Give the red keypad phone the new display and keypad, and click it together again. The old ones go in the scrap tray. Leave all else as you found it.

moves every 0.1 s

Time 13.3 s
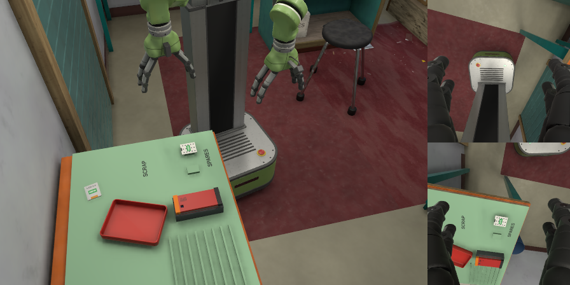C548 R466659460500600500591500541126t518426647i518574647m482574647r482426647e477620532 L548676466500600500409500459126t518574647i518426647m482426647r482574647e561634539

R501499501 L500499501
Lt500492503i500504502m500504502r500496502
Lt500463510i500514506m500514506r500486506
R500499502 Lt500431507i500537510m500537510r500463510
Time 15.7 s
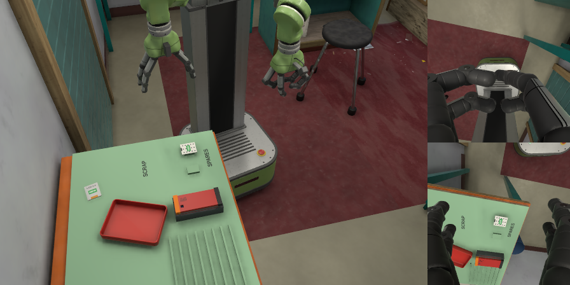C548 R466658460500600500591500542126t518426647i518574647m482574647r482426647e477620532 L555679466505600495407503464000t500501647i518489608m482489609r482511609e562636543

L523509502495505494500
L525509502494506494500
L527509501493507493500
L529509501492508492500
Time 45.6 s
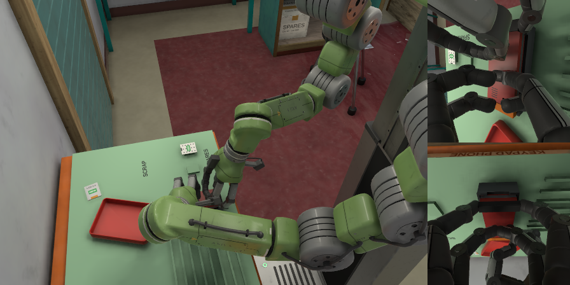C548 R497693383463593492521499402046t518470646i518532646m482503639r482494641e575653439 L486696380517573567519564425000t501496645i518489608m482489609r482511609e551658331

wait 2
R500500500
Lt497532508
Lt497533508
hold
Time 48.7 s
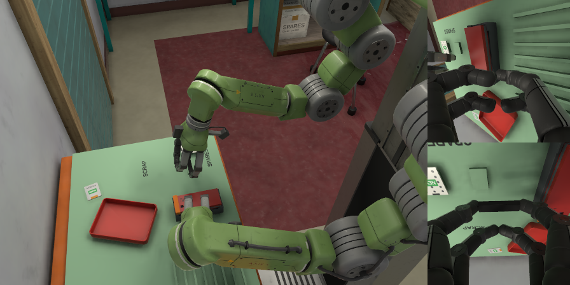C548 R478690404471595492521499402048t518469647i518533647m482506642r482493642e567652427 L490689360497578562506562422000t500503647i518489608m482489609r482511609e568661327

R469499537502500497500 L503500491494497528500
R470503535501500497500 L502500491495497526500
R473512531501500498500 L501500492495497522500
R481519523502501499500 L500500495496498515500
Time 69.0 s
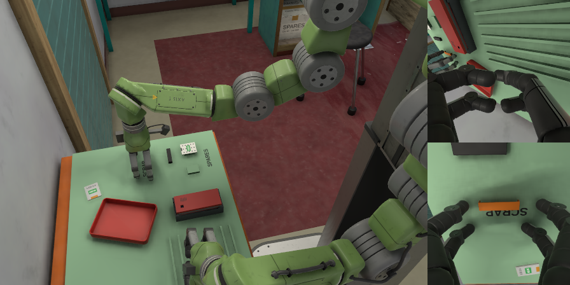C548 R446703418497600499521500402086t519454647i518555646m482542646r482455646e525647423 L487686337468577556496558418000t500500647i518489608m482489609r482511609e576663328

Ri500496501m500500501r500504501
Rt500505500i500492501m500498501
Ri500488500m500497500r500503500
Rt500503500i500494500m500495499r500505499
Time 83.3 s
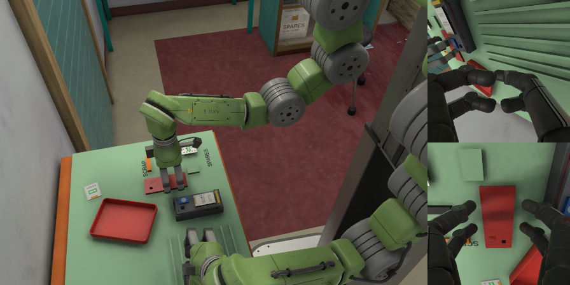C548 R469698401500600500523500403059t519463647i518538647m482538647r482460647e543649421 L487686337468577556496558418000t500500647i518489608m482489609r482511609e576663328

R522477482
R534490472r500502500
R539497467500501499500e522500502
R538499467r500501500e519500503
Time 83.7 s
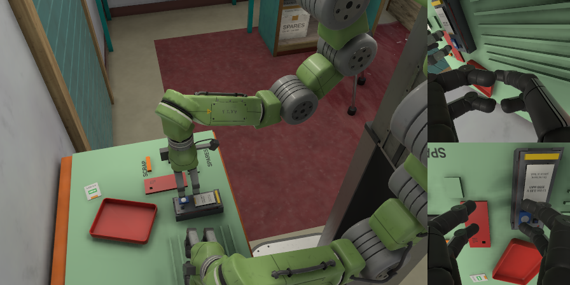C548 R482692391500600500522501402059t519463647i518537647m482538647r482462647e550648421 L487686337468577556496558418000t500500647i518489608m482489609r482511609e576663328

R532502473e514502503
R523504481e509504503
R512503490499501499500e505503502
Re502501501
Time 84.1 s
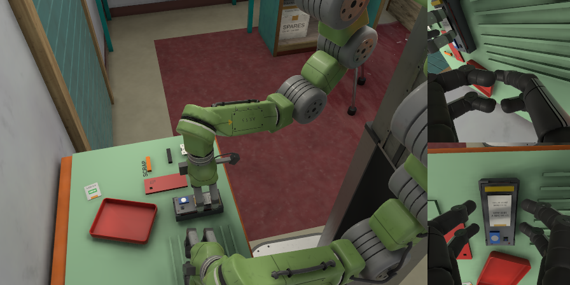C548 R492693382500600500522500402059t519463647i518537647m482538647r482463647e555649422 L487686336468577556496558418000t500500647i518489608m482489609r482511609e576663328

R501500500
hold
hold
Rt500495501i500505501m500505501r500495501
Rt500483503i500517503m500517502r500483503
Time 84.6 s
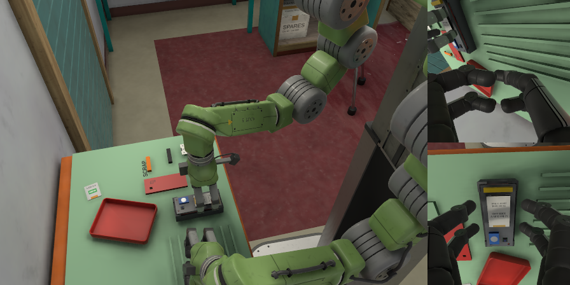C548 R492693382501600500521500402060t519462647i518538647m482538647r482462647e555649422 L487686337468577556496558418000t500500647i518489608m482489609r482511609e576663328

Rt500474502i500529502m500529501r500471502
Rt500470499i500530499m500530499r500470499
Rt500480497i500521497m500521497r500479497
Ri500510497r500490497
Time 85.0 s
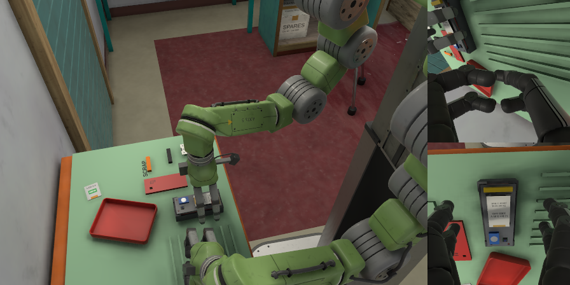C548 R492693382501600500521500402125t519429648i518571648m482571648r482429648e555649422 L487686337468577556496558418000t500500647i518489608m482489609r482511609e576663328

Rt500497499
hold
Rt500505500i500498500m500498500r500502500
Rt500513500i500492500m500492500r500508500
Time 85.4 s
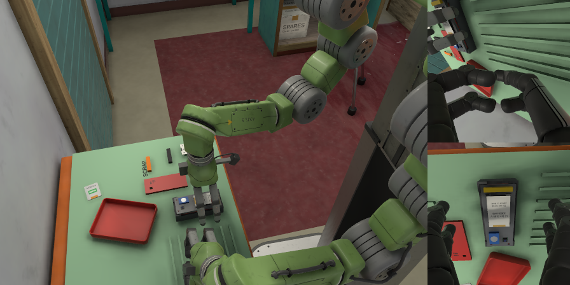C548 R492693382501600500521500402126t519427647i518573647m482573647r482427647e555649422 L487686337468577556496558418000t500500647i518489608m482489609r482511609e576663328

Ri500488500m500488500r500512500
Rt500509500i500489500m500489500r500511500
Rt500505500i500489500m500489500r500511500
Rt500505500i500489500m500489500r500511500
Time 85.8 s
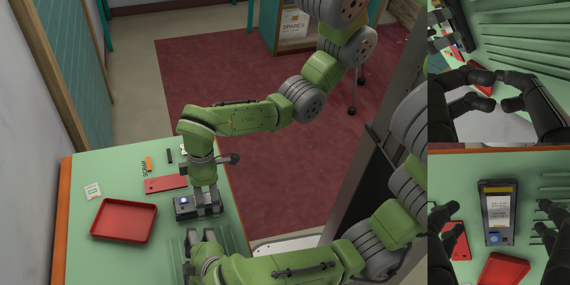C548 R492693382501600500521500402102t519441647i518559647m482560647r482441647e555649422 L487686337468577556496558418000t500500647i518489608m482489609r482511609e576663328

Rt500504500i500489500m500489500r500511500
Rt500505500i500489500m500489500r500511500
Rt500507500i500490498m500490498r500510498
Rt500508500i500496500m500496500r500504500
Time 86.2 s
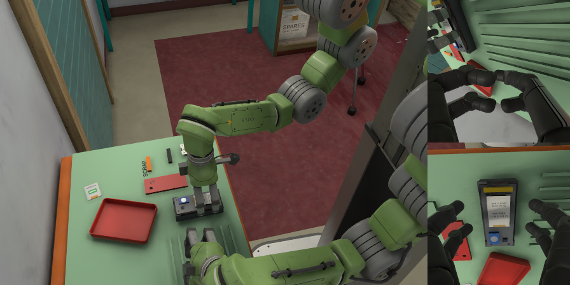C548 R492693382501600500521500402082t519448647i518546646m482546647r482454647e555649422 L487686337468577556496558418000t500500647i518489608m482489609r482511609e576663328

Rt500508499i500497498m500497498r500503498
Rt500502499i500494499m500494499r500506499
Rt500510499i500478495m500478495r500522495
Rt500501500i500500499m500500499r500500499
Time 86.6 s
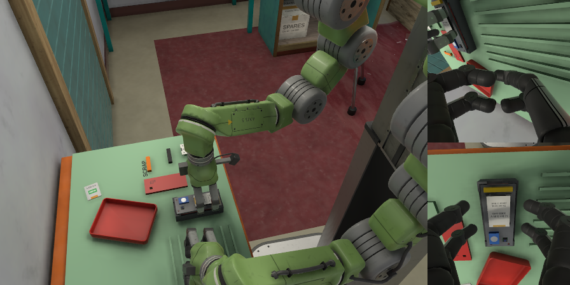C548 R492693382501600500521500402070t519454646i518540645m482540645r482460645e555649422 L487686337468577556496558418000t500500647i518489608m482489609r482511609e576663328

Rt500506500i500497500m500497500r500503500
Rt500499498i500511501m500511501r500489501
Rt500501496i500503496m500503496r500497496
Rt500504491i500497488m500497488r500503488
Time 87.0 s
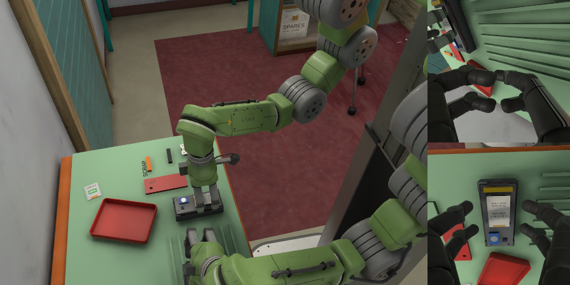C548 R492693382501600500521500402064t519459644i518539643m482539644r482461644e555649422 L487686337468577556496558418000t500500647i518489608m482489609r482511609e576663328

Rt500509488i500491487m500491487r500509487
Rt500511489i500491491m500491491r500509491
Rt500508493i500497496m500497496r500503496
Ri500497499m500498499r500503499
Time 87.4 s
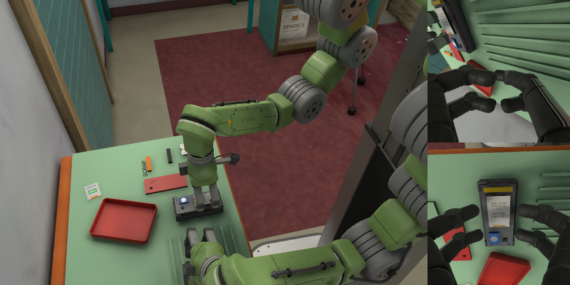C548 R492693382501600500521500402042t519471632i518529631m482529631r482471631e555649422 L487686337468577556496558418000t500500647i518489608m482489609r482511609e576663328

Rt500501503i500495499m500495499r500505499
Rt500502505i500485495m500485495r500515495
Rt500496502i500500501m500499500r500500501
Rt500501496i500504501r500496501
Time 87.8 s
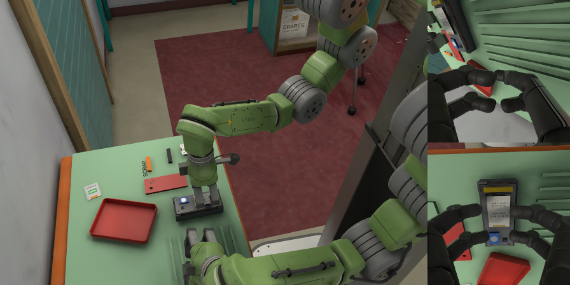C548 R492693382501600500521500402032t519472635i518520628m482520628r482480628e555649422 L487686337468577556496558418000t500500647i518489608m482489609r482511609e576663328

hold
Rt500502497
hold
Rm500501500
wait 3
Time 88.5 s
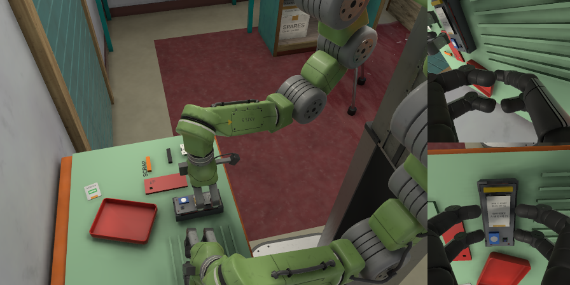C548 R492693382501600500521500402039t519472630i518527630m482527631r482473631e555649422 L487686337468577556496558418000t500500647i518489608m482489609r482511609e576663328

R502507500500500501500
R502514500
R501513501
R501509501
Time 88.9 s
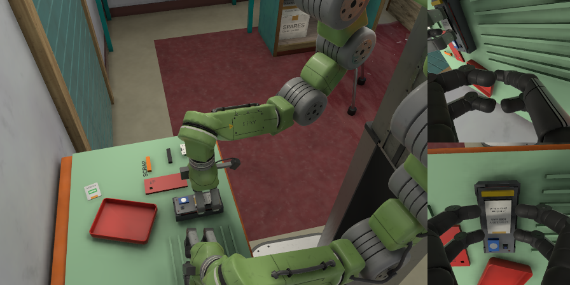C548 R492698382500600500521500402039t519472630i518527630m482527631r482473631e555651423 L487686337468577556496558418000t500500647i518489608m482489609r482511609e576663328

R501504500
hold
hold
Rt500503500i500497500m500497500r500503500
Rt500506500i500495500m500495500r500505500
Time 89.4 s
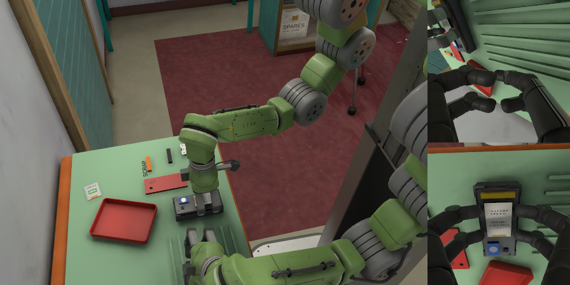C548 R492699382500600500521500402038t519473630i518527630m482527631r482473630e556652423 L487686337468577556496558418000t500500647i518489608m482489609r482511609e576663328

Rt500505500m500495500
Ri500495500m500495500r500505500
Rt500501500i500495500m500495500r500505500
Rt500502500m500496500
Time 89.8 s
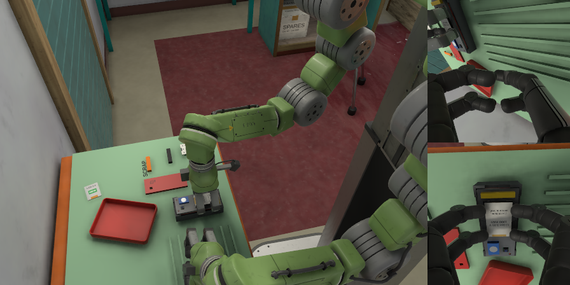C548 R492699382500600500521500402028t519478631i518522631m482522631r482478631e556652423 L487686337468577556496558418000t500500647i518489608m482489609r482511609e576663328

Rt500499499i500498499m500498499r500502499
Rt500501498i500495497m500495497r500506497
hold
hold
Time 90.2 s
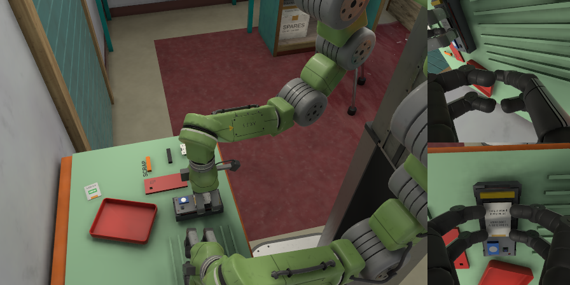C548 R492699382500600500521500402026t519478629i518521630m482521630r482478631e556652423 L487686336468577556496558418000t500500647i518489608m482489609r482511609e576663328

Rt500501500m500495498
R501499501
R501494501
R501488502
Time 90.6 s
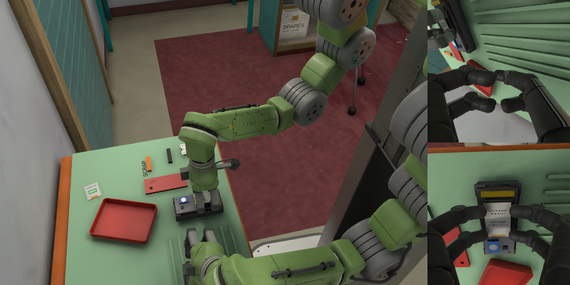C548 R492697382500600500521500402025t519479629i518520630m482521630r482477631e556651423 L487686336468577556496558418000t500500647i518489608m482489609r482511609e576663328

R502482506
R504479514
R508486531
R511497546
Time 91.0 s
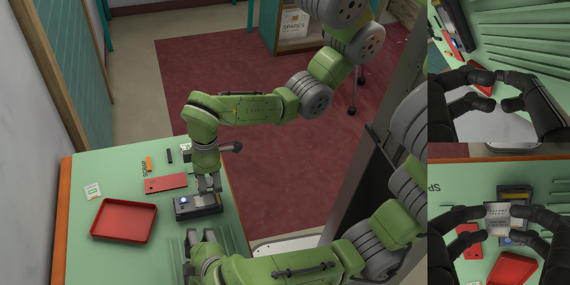C548 R494691392500600499521499402025t519479629i518520630m482521630r482477631e559648425 L487686336468577556496558418000t500500647i518489608m482489609r482511609e576663328

R512509549
R510518542
R506525526
R503525511
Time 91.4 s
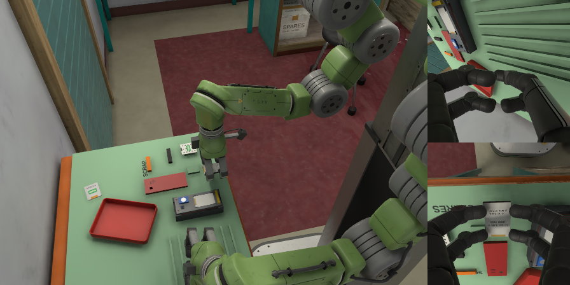C548 R498699407500600499521499402025t519479629i518520630m482521630r482477631e570650429 L487686337468577556496558418000t500500647i518489608m482489609r482511609e576663328

R501515503
hold
hold
hold
hold
